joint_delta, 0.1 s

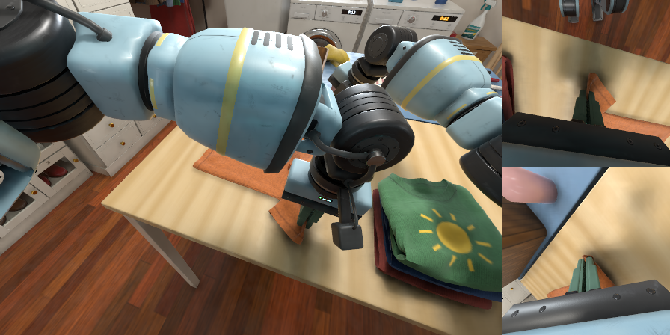R joints 119 20 -66 40 79 -77 65, 772 -224 836, 31 27 -91, -67 -61 -42, 3. L joints 143 -6 -101 93 -73 82 77, 409 -95 833, 2 8 -100, 31 95 9, 3. Torso joints 273. Base. Camera 232 1 1172, 67 1 -75, 2 -100 0

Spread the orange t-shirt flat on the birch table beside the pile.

R502491497478498495488497 L498491494497495500505499 B500500500
